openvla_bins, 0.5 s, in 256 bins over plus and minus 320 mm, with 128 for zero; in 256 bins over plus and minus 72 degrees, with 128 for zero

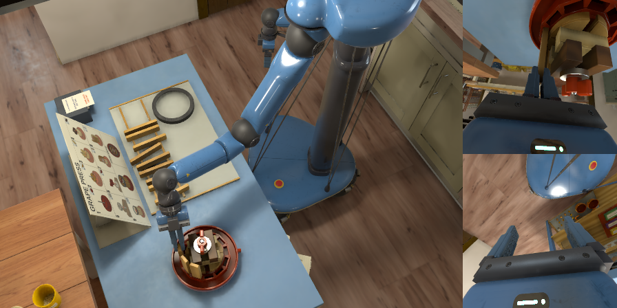R 159 -430 2070, 2 51 86, -7 86 -51, 94. L -163 287 1477, 15 93 33, 98 -19 9, 10. Base. Camera 2355, -2 -51 -86

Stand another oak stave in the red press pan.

128 128 128 128 128 128 255 128 130 131 128 128 128 0 128 128 128
